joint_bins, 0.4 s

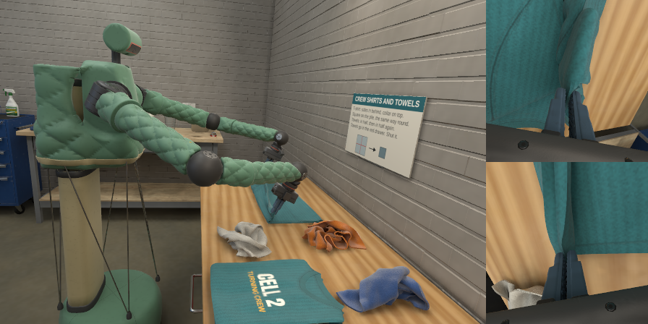R joints 65 42 -77 79 -93 102 -52, 803 -310 856, -42 1 -91, 91 -1 -42, 3. L joints 72 30 -79 71 90 -104 -49, 869 186 921, -40 0 -92, -92 1 40, 7. Torso joints 755. Base. Camera 443 -1503 1387, 16 96 -24, 99 -15 7

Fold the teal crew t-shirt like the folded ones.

128 121 126 114 130 134 123 0 126 114 126 97 128 124 112 18 128 128 128 128
